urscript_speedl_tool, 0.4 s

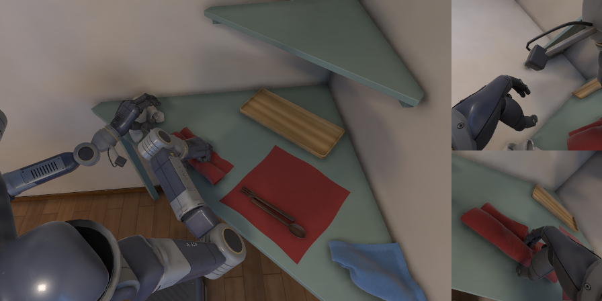R -132 760 516, 0 100 0, 72 0 69, 50, tips 15 14 124, 24 79 126, 6 79 126, -10 41 66, -21 39 59. L -262 639 629, 57 50 65, -33 87 -37, 50, tips 15 -14 124, 23 -79 126, 6 -80 125, -10 -41 66, -21 -39 60. Base. Camera 776, -4 81 59, 100 5 0

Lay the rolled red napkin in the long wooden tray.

speedl(in_tool([0.000, 0.000, 0.000, 0.00, 0.00, 0.00]), a=5) # right
rq_move(158) # right
set_thumb([0.000, 0.015, -0.001]) # right
set_index([0.000, -0.019, 0.000]) # right
set_middle([0.000, -0.021, 0.000]) # right
set_ring([0.000, 0.000, 0.000]) # right
set_little([0.000, 0.000, 0.000]) # right
speedl(in_tool([0.000, 0.000, 0.000, 0.00, 0.00, 0.00]), a=5) # left
rq_move(123) # left
set_thumb([0.000, 0.000, 0.000]) # left
set_index([0.000, 0.000, 0.000]) # left
set_middle([0.000, 0.000, 0.000]) # left
set_ring([0.000, 0.000, 0.000]) # left
set_little([0.000, 0.000, 0.000]) # left
set_base([0.000, 0.000, 0.000])
